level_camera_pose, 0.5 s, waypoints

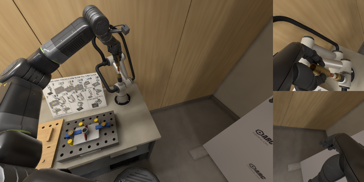R 486 276 179, 0 100 0, 37 0 93, 96, tips 15 -12 123, 21 106 124, 4 106 125, -13 107 122, -28 104 102. L -109 260 524, -1 100 -1, -20 -1 -98, 14, tips 16 -31 124, 24 -60 126, 6 -61 125, -10 -43 56, -22 -42 51. Base. Head 12 44. Camera 710, 0 70 72, 100 0 0
R621569295500600500537500593096t500500500i500500500m500500500r500500500l500500500 L473565381499600499480499402014t500500500i500500500m500500500r500500500l500500500 B500500500 E500500

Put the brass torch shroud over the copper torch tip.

L473566380501600503480503402000t504467485i496519492m499515493l501501501 E497499
